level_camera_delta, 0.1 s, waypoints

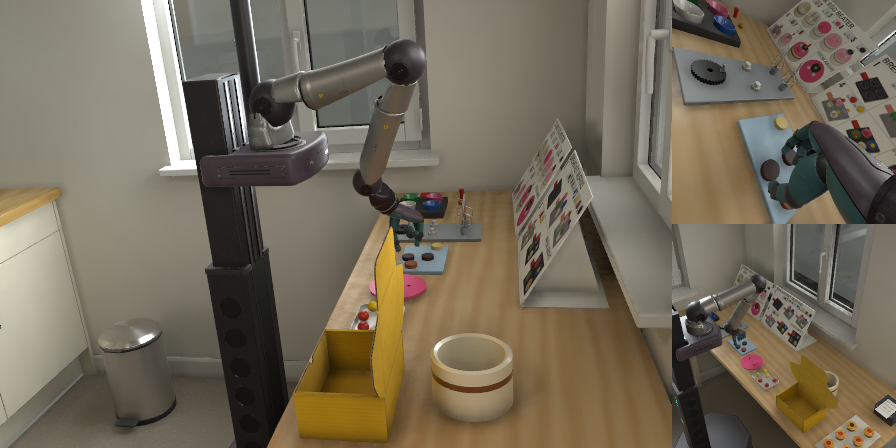R 133 663 1711, 0 100 0, 91 0 42, 27, tips 15 17 124, 15 76 125, 6 43 74, -10 40 66, -21 39 60. Base. Camera 719, -3 32 95, 100 10 0

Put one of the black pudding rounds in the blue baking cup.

R499520501500500500501t500500500i500500500m500500500r500500499l500500500 B500500500
